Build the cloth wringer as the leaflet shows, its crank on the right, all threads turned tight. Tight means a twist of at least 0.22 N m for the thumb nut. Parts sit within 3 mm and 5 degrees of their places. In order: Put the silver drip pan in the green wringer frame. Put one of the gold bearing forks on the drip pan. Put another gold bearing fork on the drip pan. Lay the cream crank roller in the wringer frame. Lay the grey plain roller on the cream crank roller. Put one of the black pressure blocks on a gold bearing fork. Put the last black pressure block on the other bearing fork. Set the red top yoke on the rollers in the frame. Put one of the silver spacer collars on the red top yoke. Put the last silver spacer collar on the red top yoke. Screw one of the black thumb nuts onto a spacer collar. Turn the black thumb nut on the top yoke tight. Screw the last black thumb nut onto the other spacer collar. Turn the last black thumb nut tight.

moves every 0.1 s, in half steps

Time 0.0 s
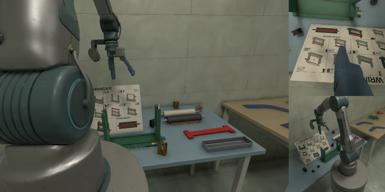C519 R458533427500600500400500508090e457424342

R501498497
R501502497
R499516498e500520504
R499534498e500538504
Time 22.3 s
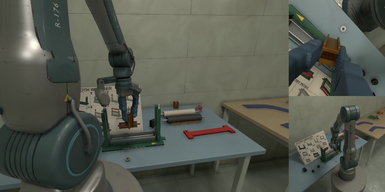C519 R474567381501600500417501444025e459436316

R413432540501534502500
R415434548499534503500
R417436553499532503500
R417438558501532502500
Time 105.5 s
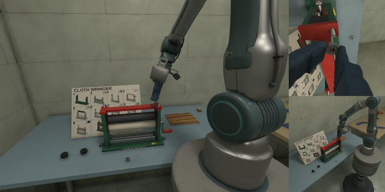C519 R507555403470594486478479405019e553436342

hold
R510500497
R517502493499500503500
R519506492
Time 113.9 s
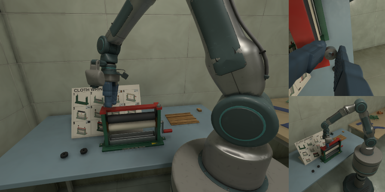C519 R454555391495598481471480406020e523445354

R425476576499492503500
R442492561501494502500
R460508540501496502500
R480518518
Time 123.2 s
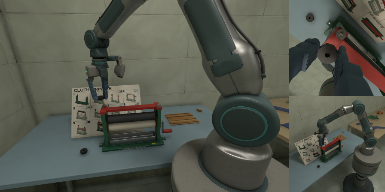C519 R448551402500600500583500556030e520446354

R515524519502488499500
R507520505
R502512499
hold
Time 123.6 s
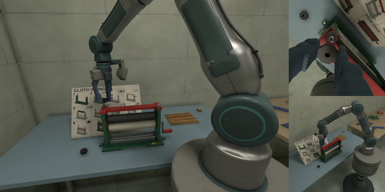C519 R451556406500600501579499562030e519447356

hold
hold
R497498504
R492502511
R488504516
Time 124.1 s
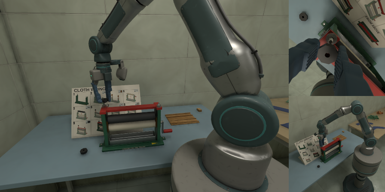C519 R450556407500600501579499562030e518448357

R490506515
R493506508
R497508504
R500512500
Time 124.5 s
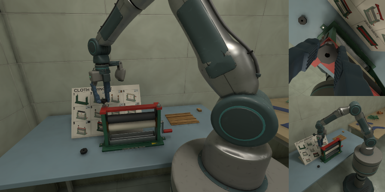C519 R448558410500600501579499562030e516450359

R502514499
hold
R503500496
hold
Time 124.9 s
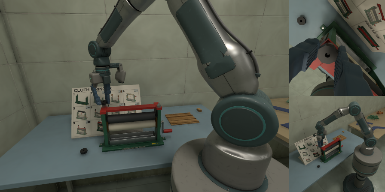C519 R448560410500600501579499562030e515450360

hold
R503498494500536500500
R508498489500576500500
R508498485501606502500
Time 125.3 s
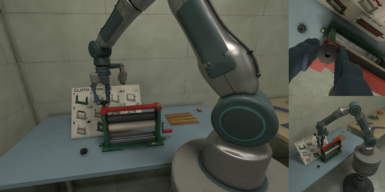C519 R449560409500600501595499531030e515450359

R504498482501616502500
R501498481500622500500
R499498480498622501500
R495498482499624503500
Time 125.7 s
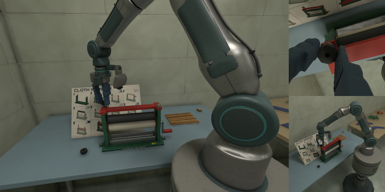C519 R449560406501600501591500458030e516449357

R492498484501624502500
R488498486501624502500
R485498490499622503500
R485498492499622503500
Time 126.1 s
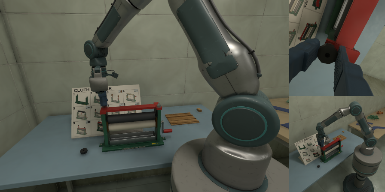C519 R447560404501600501525501403030e515450357

R482498496501624502500
R484498500501624502500
R484498504502624504500
R486498508502622504500
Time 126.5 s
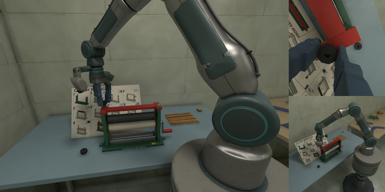C519 R443560404501600500433501426030e512451358

R490498510504622503500
R491498514503624501500
R494498514503624501500
R499498514503624501500
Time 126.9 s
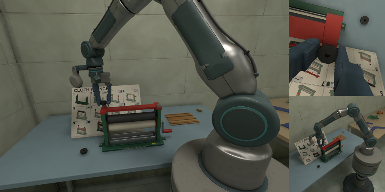C519 R441560407501600500400501494030e511452360

R501498515503624501500
R506498515503624501500
R509498513503624501500
R513498511503624501500
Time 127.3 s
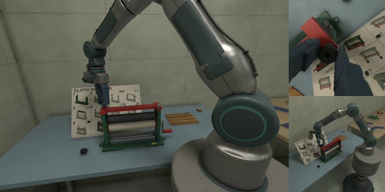C519 R443560410500600500440500580030e511453361

R515498508503624501500
R516498505502624499500
R516498500502618499500
R514498497502594499500
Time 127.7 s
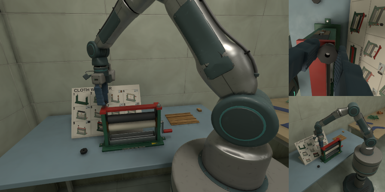C519 R446561411500600500520500598030e513452361

R510496497502564499500
R505496497502532499500
hold
hold
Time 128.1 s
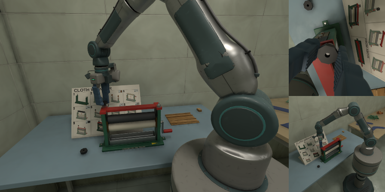C519 R446561411500600500540500592030e514451361

R502496499502500499512
hold
hold
hold
